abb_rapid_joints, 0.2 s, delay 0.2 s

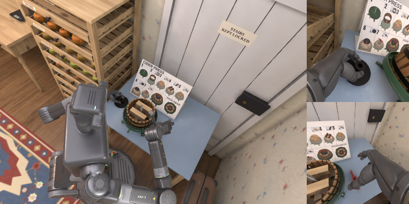R joints 65 18 -69 121 36 -83 94, 391 97 226, -5 50 -87, 99 11 0, 96, tips 15 -12 123, 23 105 124, 6 102 125, -10 40 66, -21 39 60. L joints -56 2 40 120 93 -23 1, 177 427 30, 72 -40 -57, -49 -87 0, 31, tips 15 -24 124, 24 -71 125, 7 -70 125, -10 -42 56, -22 -42 51. Torso joints 298. Base. Camera 124 -355 1225, 21 51 -83, 97 -19 13
T_ROB_R: MoveAbsJ [64.8,18.2,-69.4,121.4,35.7,-83.1,93.8], vmax, fine, tool0;
T_ROB_R: g_MoveTo 96.0;
T_ROB_R: Set_thumb [14.8,-11.9,122.9];
T_ROB_R: Set_index [23.3,105.3,124.1];
T_ROB_R: Set_middle [5.8,101.7,125.1];
T_ROB_R: Set_ring [-9.7,40.0,65.8];
T_ROB_R: Set_little [-21.1,38.8,59.5];
T_ROB_L: MoveAbsJ [-55.6,1.6,40.5,120.2,93.3,-22.6,1.3], vmax, fine, tool0;
T_ROB_L: g_MoveTo 30.8;
T_ROB_L: Set_thumb [15.4,-24.4,124.1];
T_ROB_L: Set_index [23.9,-70.7,125.3];
T_ROB_L: Set_middle [6.5,-69.6,124.9];
T_ROB_L: Set_ring [-10.1,-42.1,56.0];
T_ROB_L: Set_little [-21.9,-41.6,50.7];
Set_torso [297.6];
Set_base [0.0,0.0,0.0];

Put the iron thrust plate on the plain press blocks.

T_ROB_R: MoveAbsJ [64.6,18.4,-70.2,121.0,35.2,-82.3,94.0], vmax, fine, tool0;
T_ROB_R: g_MoveTo 95.4;
T_ROB_R: Set_thumb [14.7,-3.2,123.8];
T_ROB_R: Set_index [23.4,98.5,125.2];
T_ROB_R: Set_middle [6.0,102.0,125.0];
T_ROB_R: Set_ring [-9.8,39.9,65.8];
T_ROB_R: Set_little [-20.9,38.8,59.5];
T_ROB_L: MoveAbsJ [-57.0,2.4,40.8,122.1,91.3,-22.0,5.0], vmax, fine, tool0;
T_ROB_L: g_MoveTo 16.1;
T_ROB_L: Set_thumb [20.5,-65.9,104.6];
T_ROB_L: Set_index [20.7,-48.6,117.5];
T_ROB_L: Set_middle [5.0,-48.5,116.6];
T_ROB_L: Set_ring [-10.6,-41.6,56.6];
T_ROB_L: Set_little [-21.1,-40.8,51.3];
Set_base [0.0,-0.1,0.0];
